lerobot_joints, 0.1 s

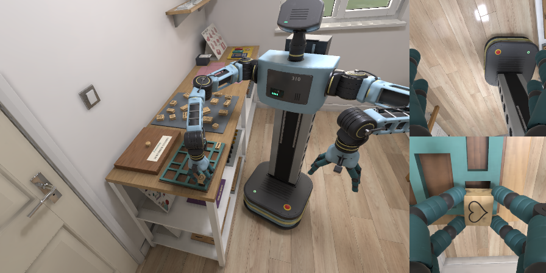R joints 92 23 -106 59 -81 78 108, 597 -167 55, 0 0 -100, -30 96 0, 25, tips 18 -19 131, 19 22 131, -19 21 131, -19 -20 131. L joints 101 68 -90 113 98 -98 135, 431 287 180, 0 0 -100, 0 -100 0, 112, tips 19 66 131, 19 -66 131, -19 -66 131, -19 66 131. Torso joints 663. Base. Camera 1006 268 777, -57 -52 -64, -60 79 -12
{"right_j1.pos": 92.2, "right_j2.pos": 22.6, "right_j3.pos": -105.7, "right_j4.pos": 59.0, "right_j5.pos": -80.7, "right_j6.pos": 78.2, "right_j7.pos": 107.9, "right_grip.pos": 22, "right_thumb_x.pos": 18.3, "right_thumb_y.pos": -19.2, "right_thumb_z.pos": 131.1, "right_index_x.pos": 18.6, "right_index_y.pos": 21.6, "right_index_z.pos": 131.1, "right_middle_x.pos": -18.6, "right_middle_y.pos": 20.5, "right_middle_z.pos": 130.7, "right_ring_x.pos": -18.6, "right_ring_y.pos": -20.5, "right_ring_z.pos": 130.6, "left_j1.pos": 100.9, "left_j2.pos": 68.1, "left_j3.pos": -89.6, "left_j4.pos": 112.7, "left_j5.pos": 97.8, "left_j6.pos": -98.0, "left_j7.pos": 135.2, "left_grip.pos": 100, "left_thumb_x.pos": 18.6, "left_thumb_y.pos": 66.1, "left_thumb_z.pos": 131.0, "left_index_x.pos": 18.6, "left_index_y.pos": -66.1, "left_index_z.pos": 131.0, "left_middle_x.pos": -18.6, "left_middle_y.pos": -66.1, "left_middle_z.pos": 131.0, "left_ring_x.pos": -18.6, "left_ring_y.pos": 66.1, "left_ring_z.pos": 131.0, "t1.pos": 663.3, "forward.pos": 0.0, "left.pos": 0.0, "turn_left.pos": 0.0}

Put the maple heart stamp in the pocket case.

{"right_j1.pos": 91.8, "right_j2.pos": 22.4, "right_j3.pos": -105.7, "right_j4.pos": 58.4, "right_j5.pos": -80.8, "right_j6.pos": 78.0, "right_j7.pos": 107.1, "right_grip.pos": 9, "right_thumb_x.pos": 18.0, "right_thumb_y.pos": -9.1, "right_thumb_z.pos": 128.0, "right_index_x.pos": 18.6, "right_index_y.pos": 5.5, "right_index_z.pos": 125.3, "right_middle_x.pos": -18.6, "right_middle_y.pos": 5.8, "right_middle_z.pos": 125.6, "right_ring_x.pos": -18.6, "right_ring_y.pos": -7.1, "right_ring_z.pos": 126.0, "left_j1.pos": 100.9, "left_j2.pos": 68.1, "left_j3.pos": -89.6, "left_j4.pos": 112.7, "left_j5.pos": 97.8, "left_j6.pos": -98.0, "left_j7.pos": 135.2, "left_grip.pos": 100, "left_thumb_x.pos": 18.6, "left_thumb_y.pos": 66.1, "left_thumb_z.pos": 131.0, "left_index_x.pos": 18.6, "left_index_y.pos": -66.1, "left_index_z.pos": 131.0, "left_middle_x.pos": -18.6, "left_middle_y.pos": -66.1, "left_middle_z.pos": 131.0, "left_ring_x.pos": -18.6, "left_ring_y.pos": 66.1, "left_ring_z.pos": 131.0, "t1.pos": 663.3, "forward.pos": 0.0, "left.pos": 0.1, "turn_left.pos": 0.0}
